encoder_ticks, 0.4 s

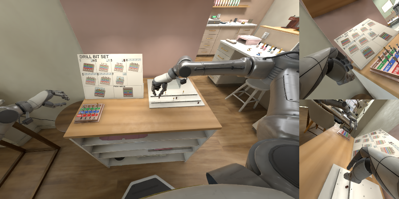R joints 72 75 -74 122 99 -40 -14, 581 -184 89, 3 7 -100, 33 94 8, 4, tips 16 36 135, 17 65 135, 7 47 80, -11 43 71. L joints 13 56 -2 109 81 -40 -20, 669 382 76, 47 -33 -82, -67 47 -57, 15, tips 16 -35 134, 24 -66 136, 6 -66 135, -11 -67 131. Torso joints 635. Base. Head -14 45. Camera 134 -19 516, 68 -17 -71, -24 -97 0
2869,2900,1209,3432,3174,1597,1893,4,16,36,135,17,65,135,7,47,80,-11,43,71,2200,2685,2020,3284,2970,1589,1825,15,16,-35,134,24,-66,136,6,-66,135,-11,-67,131,635,0,0,2048,1889,2560

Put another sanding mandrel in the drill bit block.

2814,2983,1275,3346,3420,1489,1559,4,16,36,135,17,65,135,6,47,80,-11,44,71,2201,2685,2020,3284,2969,1588,1826,14,16,-35,135,24,-66,136,6,-66,136,-11,-68,131,635,0,0,2048,1890,2559
